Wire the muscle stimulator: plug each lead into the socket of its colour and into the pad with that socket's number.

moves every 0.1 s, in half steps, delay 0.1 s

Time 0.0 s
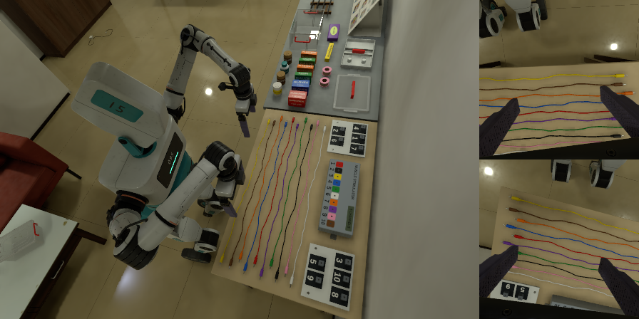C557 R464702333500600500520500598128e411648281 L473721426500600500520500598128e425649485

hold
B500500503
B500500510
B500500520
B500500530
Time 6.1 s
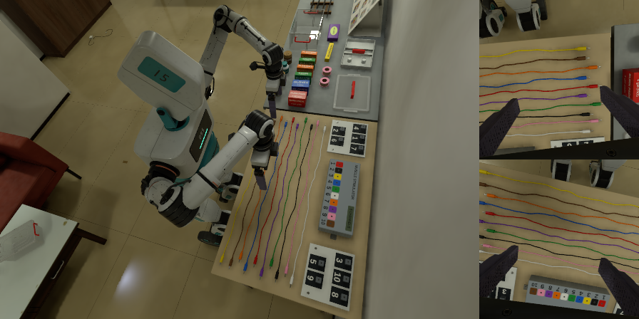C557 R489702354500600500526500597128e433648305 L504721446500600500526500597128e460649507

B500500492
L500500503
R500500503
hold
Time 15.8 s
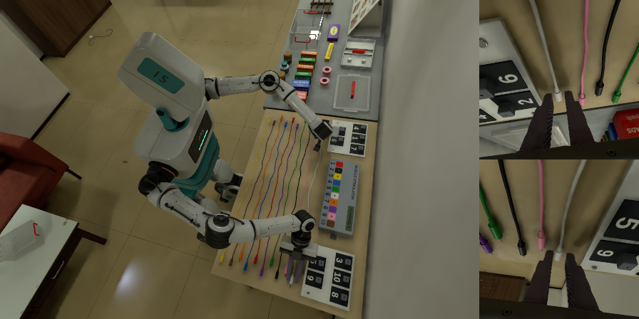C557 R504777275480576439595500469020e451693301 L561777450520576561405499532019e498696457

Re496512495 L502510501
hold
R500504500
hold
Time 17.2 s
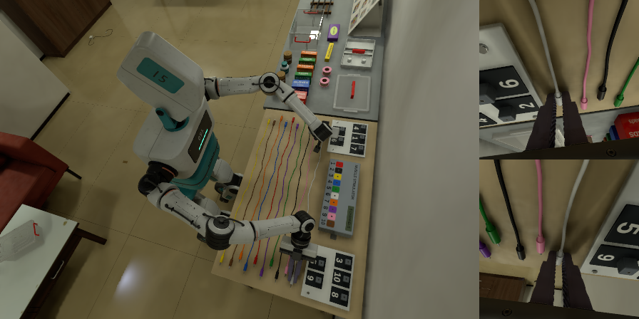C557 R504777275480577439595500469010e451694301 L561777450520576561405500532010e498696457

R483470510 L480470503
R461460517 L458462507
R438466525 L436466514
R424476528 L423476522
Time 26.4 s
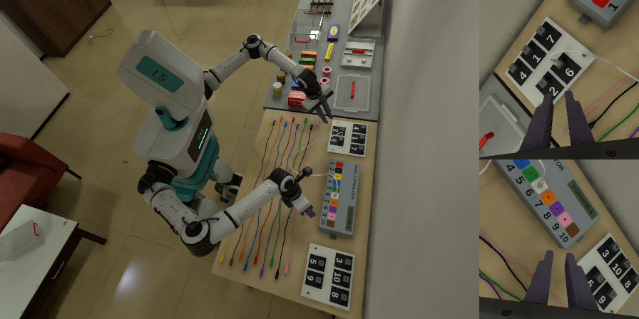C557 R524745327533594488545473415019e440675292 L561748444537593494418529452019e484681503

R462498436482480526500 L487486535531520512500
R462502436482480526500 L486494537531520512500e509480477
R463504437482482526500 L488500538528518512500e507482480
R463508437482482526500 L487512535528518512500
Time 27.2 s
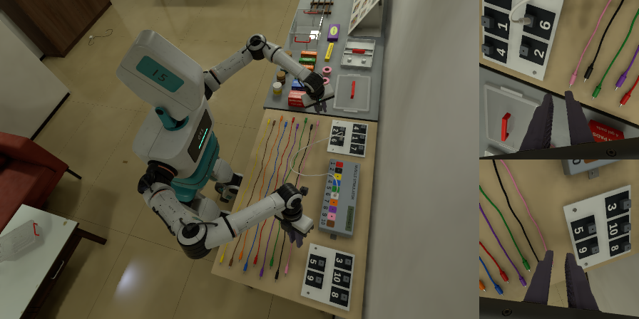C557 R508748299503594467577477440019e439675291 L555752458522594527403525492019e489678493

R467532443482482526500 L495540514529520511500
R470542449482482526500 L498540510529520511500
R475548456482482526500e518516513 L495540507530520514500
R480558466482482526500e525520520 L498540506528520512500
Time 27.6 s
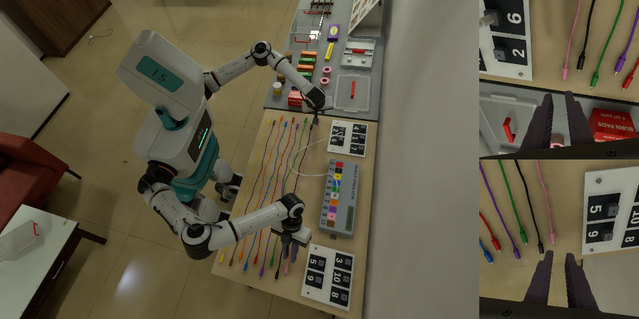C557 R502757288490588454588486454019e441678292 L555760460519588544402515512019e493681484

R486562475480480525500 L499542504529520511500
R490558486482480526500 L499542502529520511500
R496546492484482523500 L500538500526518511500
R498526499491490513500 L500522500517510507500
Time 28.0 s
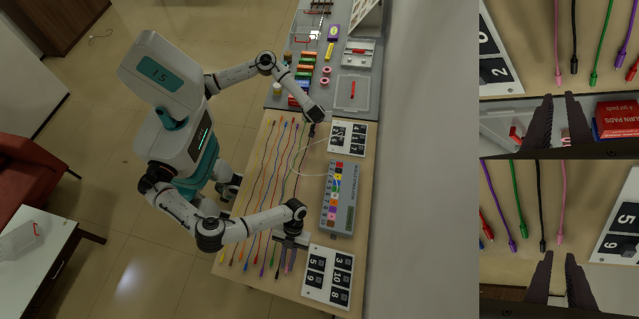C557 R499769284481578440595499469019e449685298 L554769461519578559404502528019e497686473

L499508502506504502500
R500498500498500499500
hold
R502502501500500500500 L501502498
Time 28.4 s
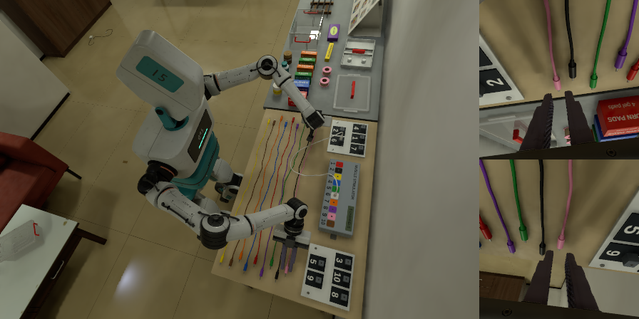C557 R499770284481577439595500470019e449686300 L554770461520577561405501530019e497687472

R503514500 L501512498
R503526500500498500500 L503524500
R501530498 L503530500
R500528500 L501528498
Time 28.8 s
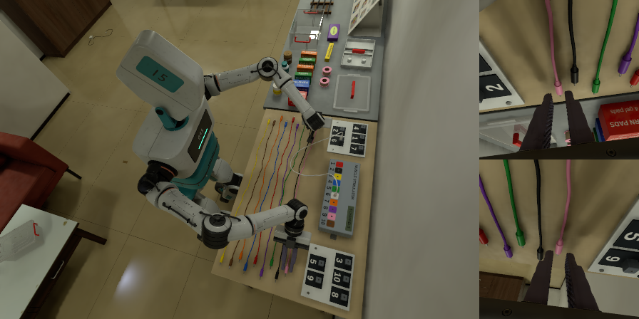C557 R500774284481577438596500471019e450688300 L555774461520577561405501530019e497690471

R500522500 L500520500
R500516500 L500514500
L500508500
hold
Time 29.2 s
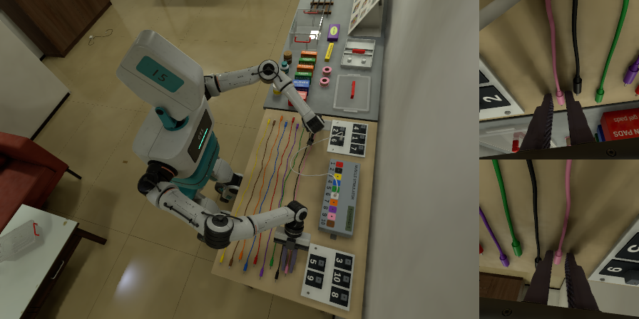C557 R500777284481576438596500471019e451690301 L555777461520577561405501530019e497692470

hold
R500504500500500500480 L500504500500500500480
hold
hold
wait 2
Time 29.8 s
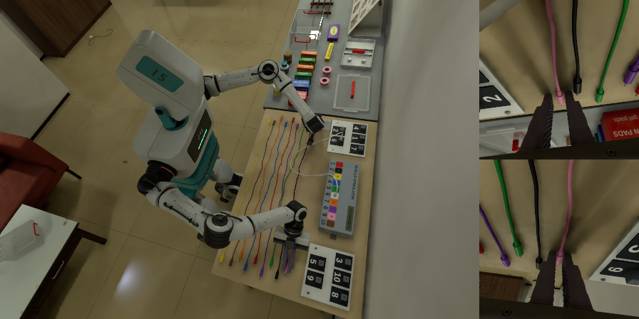C557 R499777284481576438596500471010e451690301 L554777461519576562405500530013e497692470

hold
R500494500 L497494500
R492478504 L490478500
R474464513 L470464504
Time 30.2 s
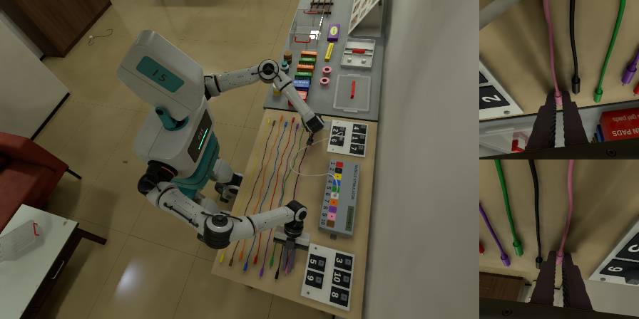C557 R499776284482576438596500471010e450689300 L554776461520577561405501530010e497690471

R449462523 L446462511
R426470529 L423470519
R407480532 L406480526500498503500e482466553
R395486534 L395486531
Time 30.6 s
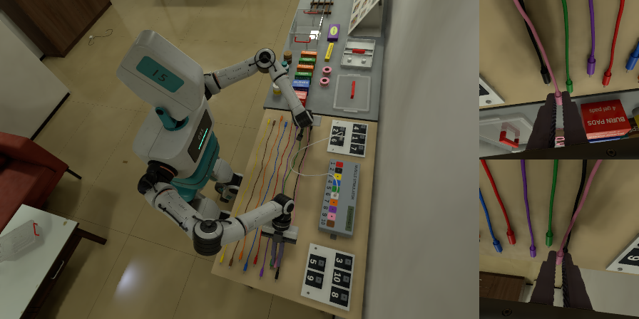C557 R484769290483577438596499472010e443682293 L538769464520577561405501530010e494682482

R393490534 L394488533
R405486531e471482479 L403486530
R426480526 L423480522
R462472520505506496500 L454474499494494498500
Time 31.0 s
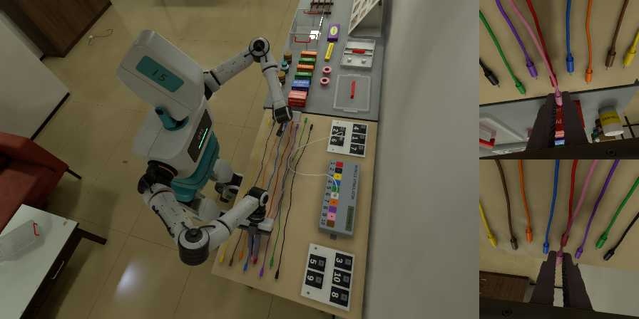C557 R464766297482577438596499472010e435678287 L518766470520577561405501530010e489679494

R504470512512514486500 L487468466482486495500
R534472504516520477500 L507466434474482492500
R544476497517520475500 L514466410472480490500
R546480491517520473500 L515468398471480489500e511482464
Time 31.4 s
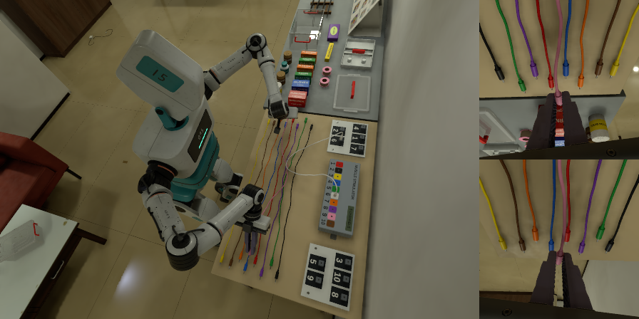C557 R467760299486584447592491461010e430675284 L517759461518584551402509520010e488676495

R546482486517520473500 L516470394471482489500e512482459
R548484485517520473500 L516472394469482488500e510486461
R548486485517518473500 L515474396468482490500
R546488483517518473500 L515476396468482490500
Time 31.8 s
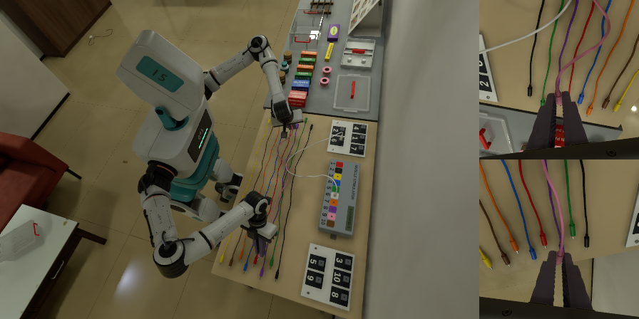C557 R479756295498592462580478444010e421675278 L521752435519593532402521500010e491672484

R544488482517520473500 L515476396471482489500
R543490481518520474500 L515476396471482489500
R543492481518520474500 L515478396469482488500
R543494481516520474500 L515478398469482488500
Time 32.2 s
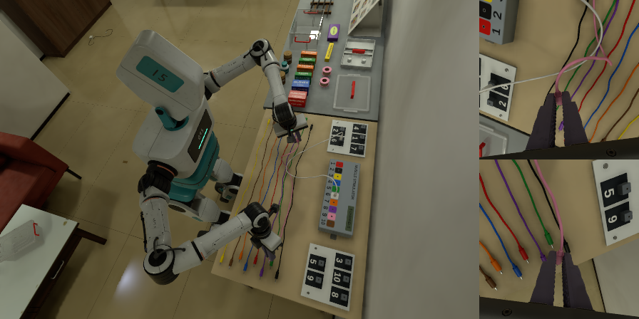C557 R488754291512596474565473429010e414678274 L524747412524596514405526480010e493672475

R543494481516518474500 L517478399471482489500e504494459
R541494483517518473500 L520480399471480489500e503494458
R541494483517520473500 L519480396469480488500e502496455
R541494483517520473500 L520482399469482488500
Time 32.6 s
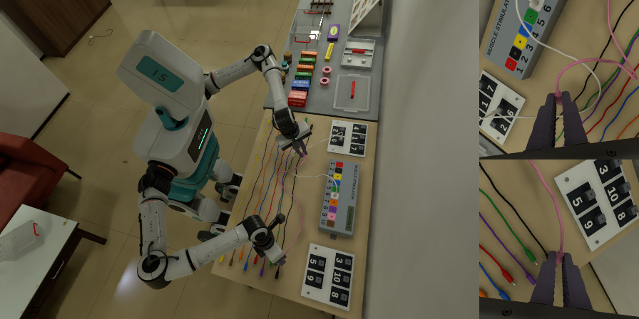C557 R497752287528595483548471417010e409681272 L528742389531595497412527461010e494671465

R541496483517520473500 L521482400469482488500
R541498483518520474500 L524484400469482488500
R541498483518518474500 L526486401469482488500
R540498484517518473500e482510495 L529486403469482488500
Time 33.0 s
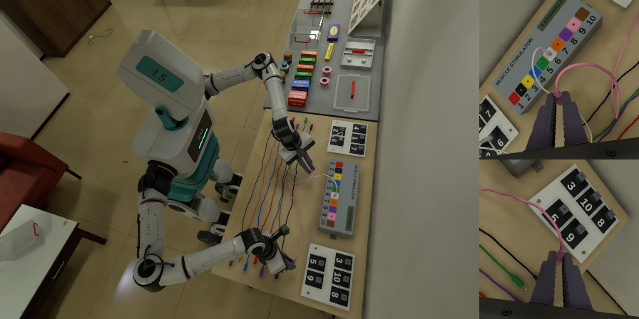C557 R506752284542590490531475408010e406684271 L532739370539591483420524445010e494672457

R540498484517520473500 L533486404470482486500
R539498483517520473500 L538488404470482486500
R539500483517520473500 L544490406469482488500
R539502483517520473500 L551494414469480488500
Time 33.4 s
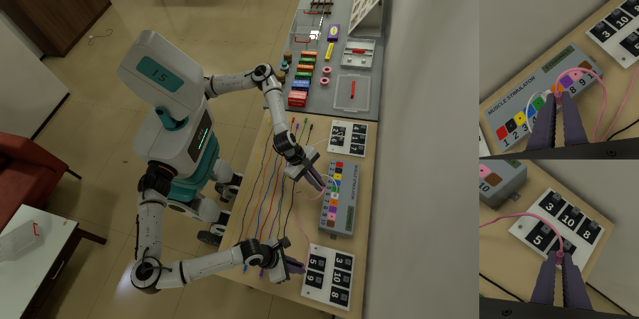C557 R515752280560580493511484402010e402688269 L541736346551580469432515428010e493677441

R539504483518520474500 L559502419469480488500
R536508484518520474500 L552528434470482486500
R536514484517520473500 L533564457470482486500
R531522487512514479500 L509580480477486491500
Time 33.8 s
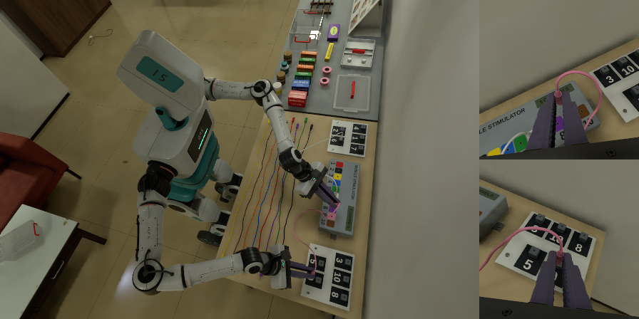C557 R523754276574567493493497400010e401692269 L551742332562568461444503417010e491686431

R525532493505506489500 L491574496489494495500
R518536495 L483558503e501520498
R511534498 L484542506
R505524496 L489524505
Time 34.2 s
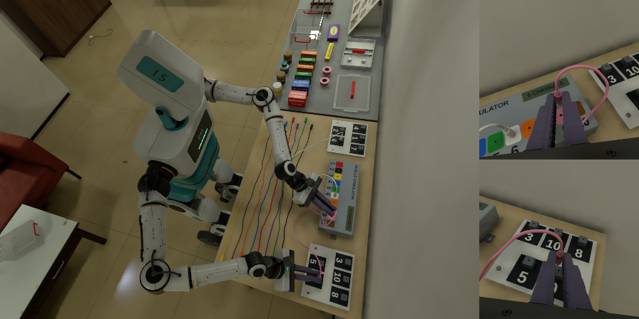C557 R528761275577564493491500400010e405696270 L548755331565564459446500416010e492692430

R501510498 L497512505
R500502500
hold
hold
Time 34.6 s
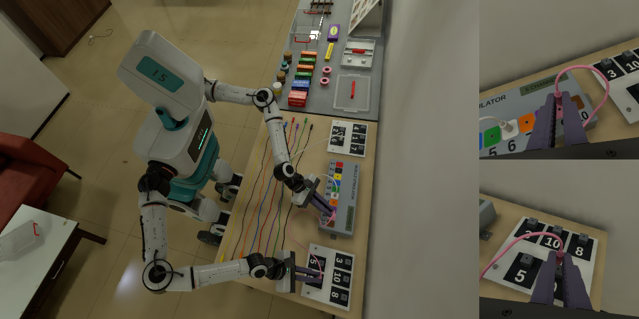C557 R528762275577564493491500400010e405696270 L548757332565564459447500415010e492692431

hold
R498506496 L502506504
R497514493499500502500 L504514505
R498516496e507500500 L502516504
R500512500e506498502 L502512501
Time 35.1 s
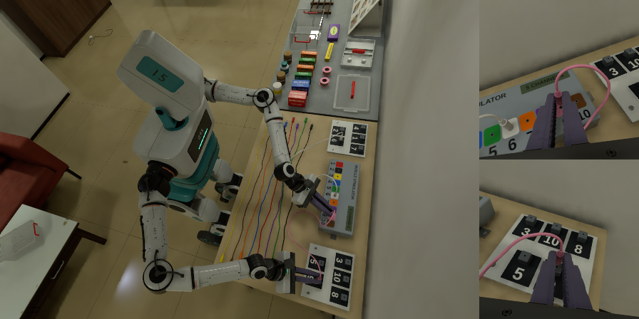C557 R528764274576564492491499400010e405696270 L548759333565564459447500415010e492693431

R500512500e504500501 L500512500
R498518499 L498516499499500502500
R498520499500502503500 L500522500500500503500
R496530499501502506500 L500528503502500504500
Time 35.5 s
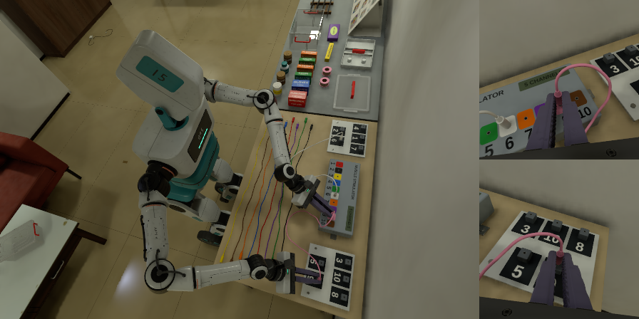C557 R528766274576564492490499400010e407697270 L548762333565564459447499415010e492696431

R493546500501500508500 L499536504504500505500
R490552500502500511500 L499540504505500506500
R490558500502500514500 L499544504506500509500
R490554500 L498542506506498509500
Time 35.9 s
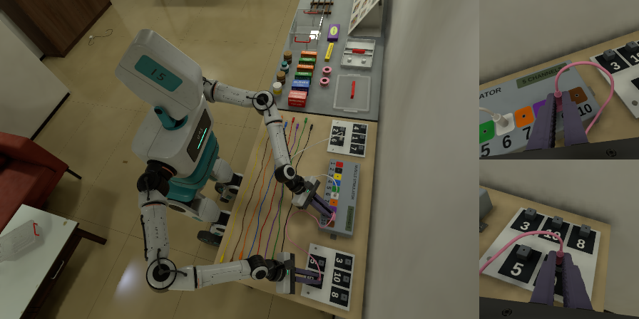C557 R528769274576564492491500400010e408698270 L548764333564564458446499416010e492697430

R490554500
R490554500501500516500
hold
hold
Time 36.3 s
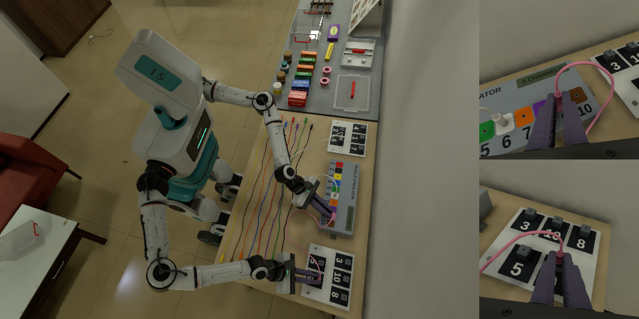C557 R528769274576564493491499400010e408698270 L548764333565564458446499416010e492698430

R493538500502502511500 L499528504505500506500
R497522500503502507500 L499516502503500502500
R500508500502500504500 L500506500502498501500
R500498500500500503500 L500498500
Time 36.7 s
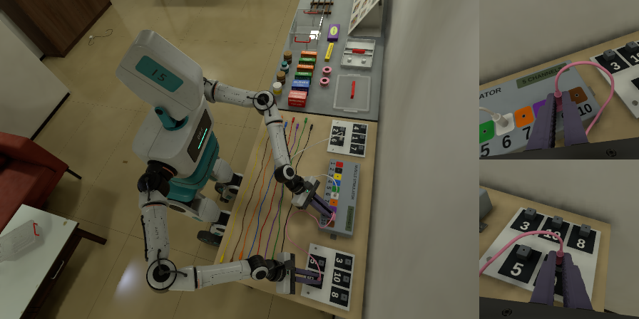C557 R528769274576565493490500400010e407698270 L548764333565564458446499416010e492697431

R502496501 L500496500
R502496501500500500500 L500496500500500500500
hold
hold
R500496500501500498510 L500496500498500499510
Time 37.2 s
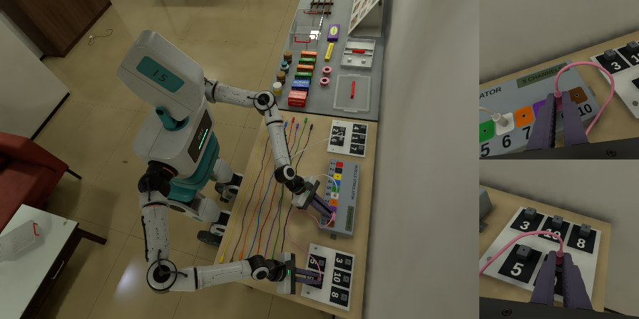C557 R528769274575565493490500400010e407698270 L548764333565564459447500415010e492697431

R500496500501500498509 L500496500498500499509
R500498500 L500498500
R500498500498500499500
hold
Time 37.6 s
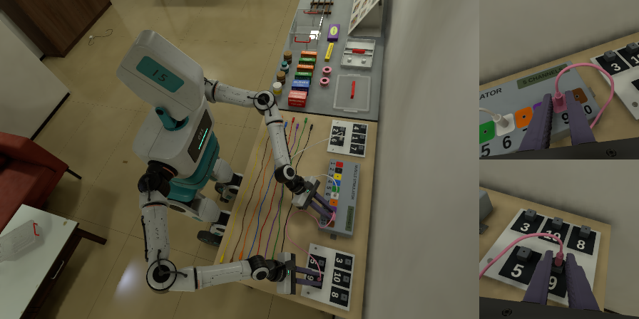C557 R528768274576565493490500400019e407698270 L548763333565564459447499415019e492697431

hold
R498500499 L499502502
R490494500 L493494507
R480486503499498502500 L484484513503502500500
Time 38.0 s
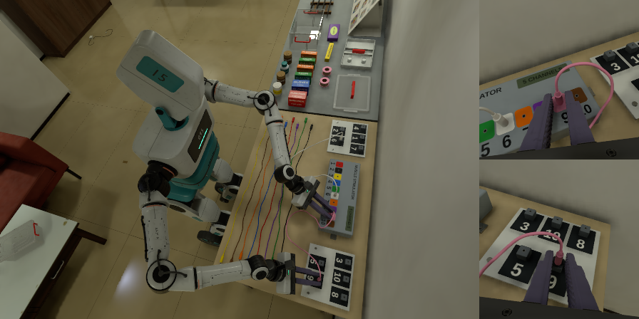C557 R527768274576565493490500400019e406698270 L548763333565564459447499415019e492696432

R474478502493492510500 L474474523514508505500
R472474502488486521500 L471466538525514510500
R470474504483482527500e502462501 L470460557529518511500e507436542
R469474505483480527500e505464503 L471458575529520511500e508434555
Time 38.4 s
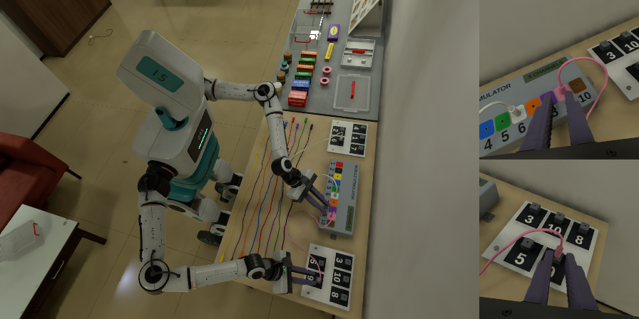C557 R522763275569572493498493400019e404694269 L543757339559571462441507420019e493690436

R469472505483480527500 L481462587531520512500
R470472504483480527500 L488468590531520512500
R473470503483480527500 L495476594531520512500
R473470503483480527500 L500480598531518512500
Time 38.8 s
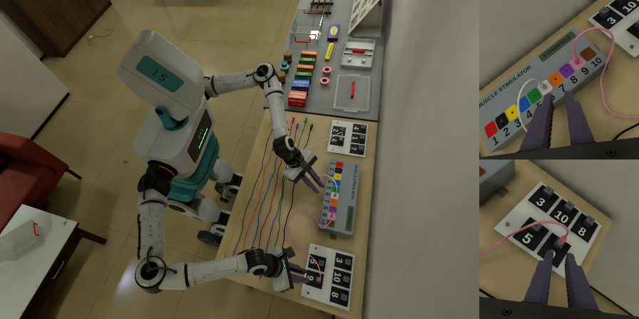C557 R515757276555583493516481403019e405688270 L539749358548583471428518433019e495678448

R473470503482480526500 L504486598531518512500
R473472503482480526500 L505490597532518513500
R472474502483482527500 L508492596531518512500
R470474504483482527500 L508494596531518512500
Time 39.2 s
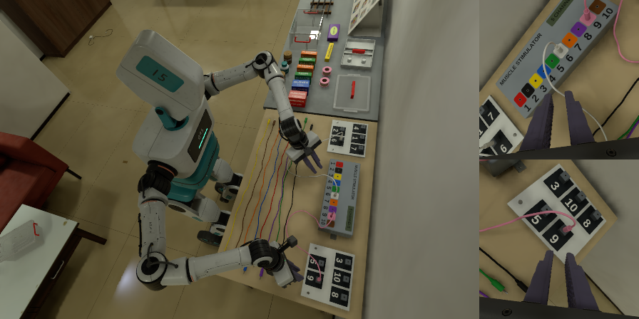C557 R509750276539591488535474410019e409682272 L539745379538591485418525449019e495674460

R468476504483480527500 L507498598531520512500
R465482505483480527500 L509498599531520512500
R462492505483482527500 L510500597531518512500
R461500507482482526500 L508504596532518510500e493488520
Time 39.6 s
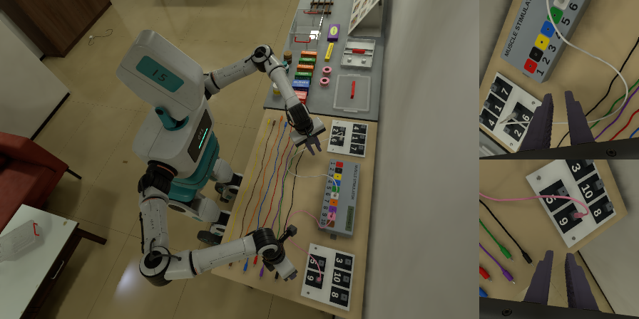C557 R501746278520596479555472422019e414677275 L541745403528596503409527470019e494672470

R464510506482480526500 L508506596530518509500
R468520504483480527500 L508506596529518511500
R473530503483482527500e530490516 L508514596531518512500
R478534504484482526500 L509518595532520510500
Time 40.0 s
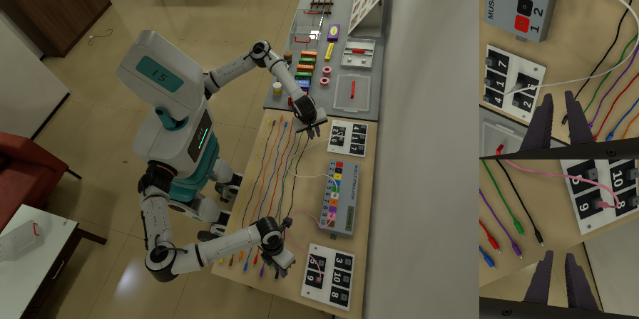C557 R494749278506595470570474433019e418675277 L543746422522596519404525487019e493671474

R483536503484480526500 L508522593532520510500
R486540502483480527500 L507528591529518511500
R492540501482480526500 L507538588529518511500
R493540503482482526500 L506550582529518511500
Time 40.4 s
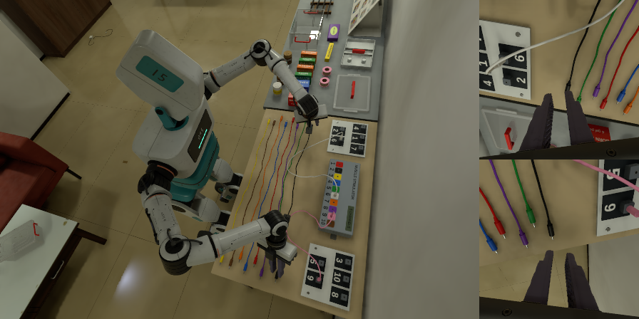C557 R490758279492589456585483449019e429676283 L545753444519590540402517508019e493674479

R494540501484482526500 L506562568530518509500
R496542499484480526500 L506568551530518509500
R497540500483480525500 L502560528529520511500
R500538500484482523500e543536530 L502546511528518510500
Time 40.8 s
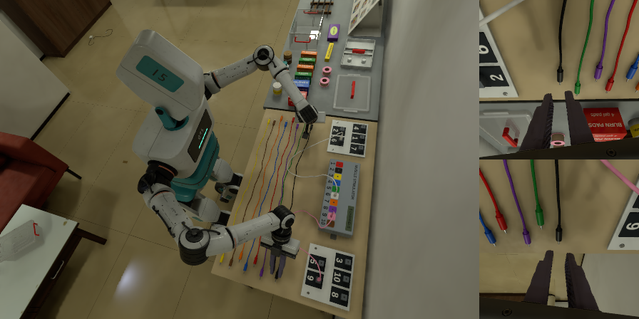C557 R489767279482580443593495464019e440680290 L546767456519581556403505525019e495681475

R500524500491488516500e522534513 L500526503518510505500
L501508498506504502500
hold
hold
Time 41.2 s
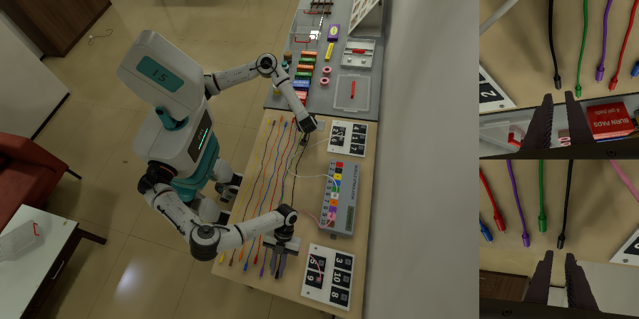C557 R489770279480576439595500469019e443685292 L546770456519576562405500530019e497684470

R503514502 L498514499500504500500
R503528502501498498500 L497528498500508500500
R502530501 L497532498e501524508
R500528500 L500528500e503530507
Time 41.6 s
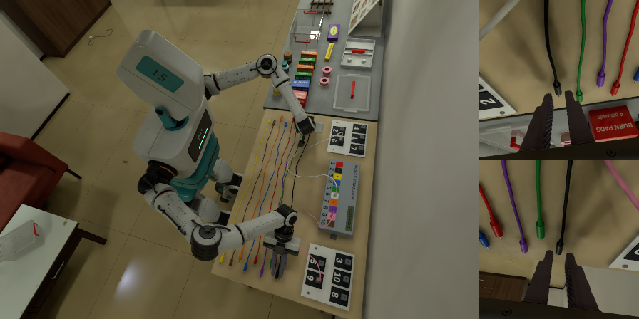C557 R490774279481577439595500470019e443687292 L545774456522576561406500534019e497686471

R502522501 L502522501e501524506
R502514501 L500516500e502518501
R500508500
hold
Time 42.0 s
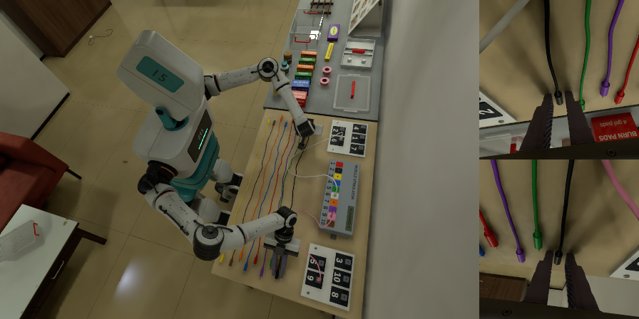C557 R490777280481577439595499470019e444689292 L546777456522576561406500533019e497690471

hold
R500504500500500500480 L500504500499500502481
hold
hold
hold
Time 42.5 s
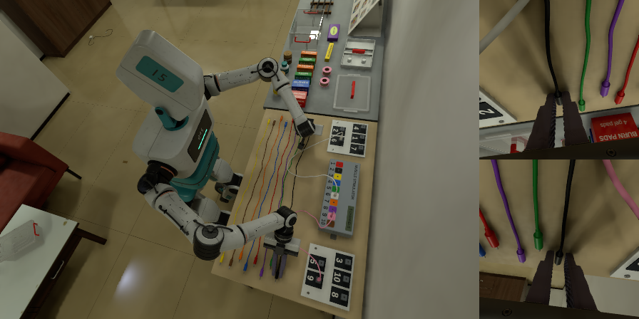C557 R490777280481576438595500470011e444689293 L546777456522577561406500533011e497690471

L498504499500500500500
hold
R499494502 L494494501
R492478504 L487478501
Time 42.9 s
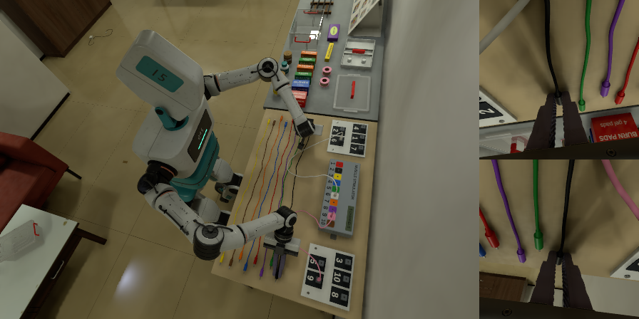C557 R490777280481576439595500470010e444689293 L545777456522576561406500534010e497690472

R475462512 L470464504
R453460521 L448462508
R436470526 L435470516
R428482525 L427480520
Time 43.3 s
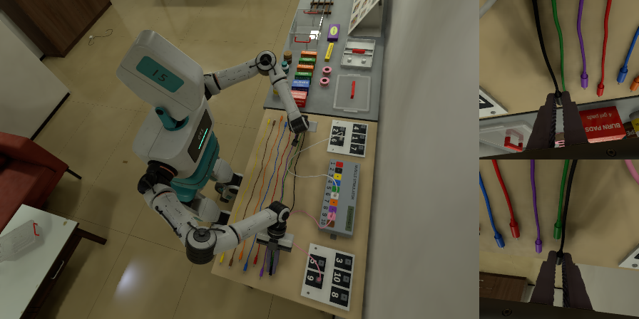C557 R483770283482577439595499470010e440684289 L537770457522577560406501534010e496685477

R425488523 L425488523
R424492525 L424492525
R429488524e473488483 L428488523
R438478522e476482488 L435480516
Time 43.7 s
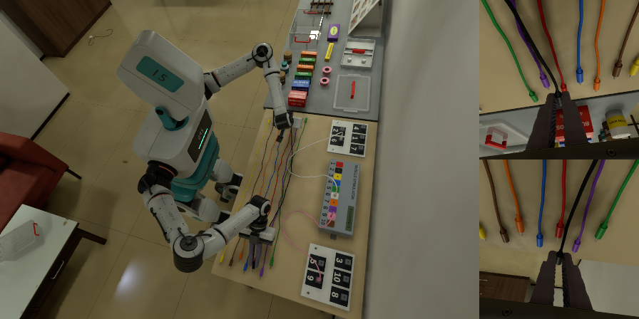C557 R464767289482577439595499470010e431680283 L519767462522577560406501534010e492682488

R466470527505506496500 L463470504494494498500
R509468536512514486500 L502464484482486495500
R546468549516518477500 L531464473474480492500
R566466563517518475500 L547468472470480491500
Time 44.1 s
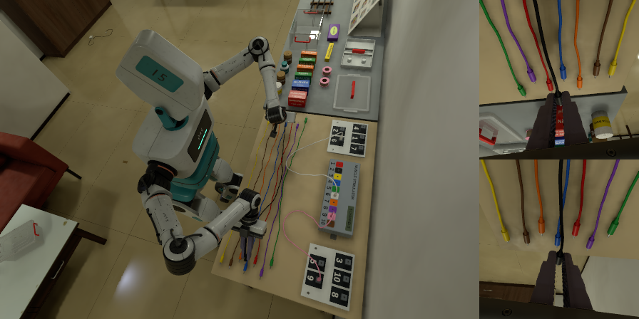C557 R465760297485583446592492462010e428677282 L517760460520582553403508525010e489678493

R571468572518518474500 L553472476469480488500
R572470578518520474500 L554474482469480488500
R572474578518520474500e531486529 L556476483471480489500
R574474576518518474500e528484530 L556478483472480488500
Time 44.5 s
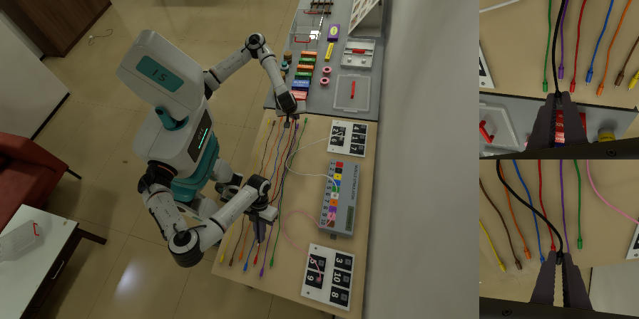C557 R478754312493590458584483449010e433675286 L527755456520590538402518509010e487678498

R572474575518518474500 L556478483470480486500
R572476575518518474500 L555478485469480488500e487496518
R572478575518518474500 L555480485471480489500e490496515
R572478575518518474500 L555482485472480488500
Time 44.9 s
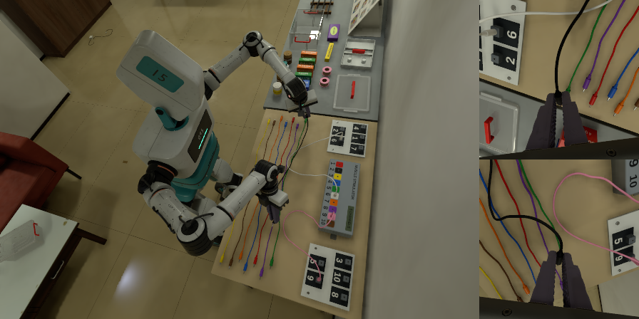C557 R496748330507596472570475433010e441672294 L541749452524595519405527486010e484677502

R572478575518518474500 L555484485470480486500
R573478573517518473500 L554484486469480488500
R573480571517518473500 L554484486471480489500
R573480571520518472500 L555484485471480489500
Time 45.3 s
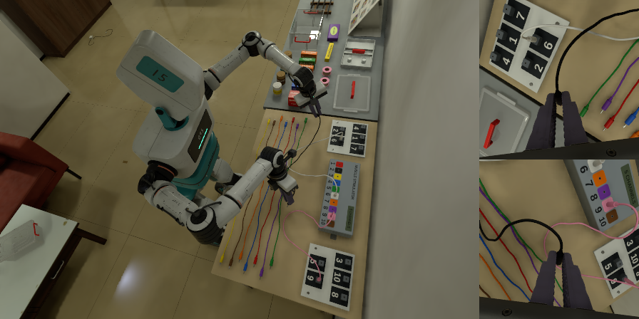C557 R512743346523596482554472421010e447672302 L553746449530595502411529465010e483680504

R574482572520518472500 L555484485470480486500
R577484569518518474500 L554486486470480486500
R578484567518518474500e524500542 L554488486470480486500
R577484564517520473500 L552490485471480489500
